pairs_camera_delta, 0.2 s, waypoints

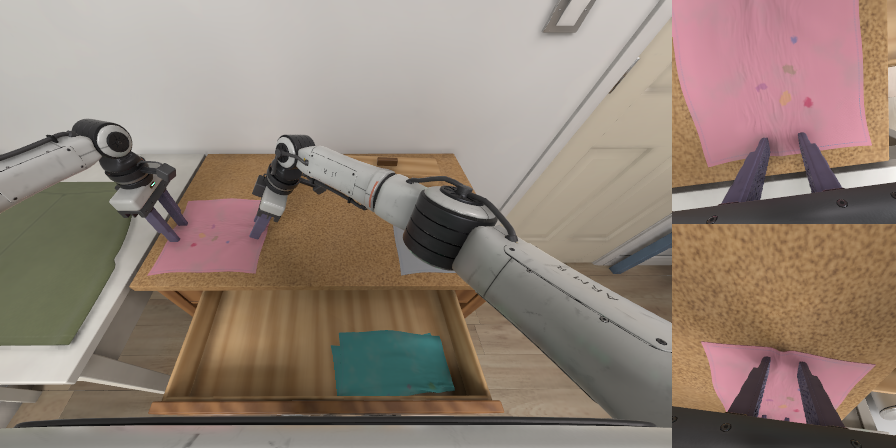R -206 7 622, -50 56 66, 0 76 -65, 40. L -416 14 621, -1 64 77, 1 77 -64, 42. Base. Head 0 50. Camera 1299, 0 -64 -77

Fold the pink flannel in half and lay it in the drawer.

R: position x=+0 y=+0 z=+0 rotation rx=-0.1 ry=-0.6 rz=-0.2 | L: position x=+0 y=+0 z=+2 rotation rx=+0.0 ry=+0.4 rz=+0.2 | base forward=-1 left=+0 turn_left=+0.0 | head pan=+0.2 tilt=-0.1
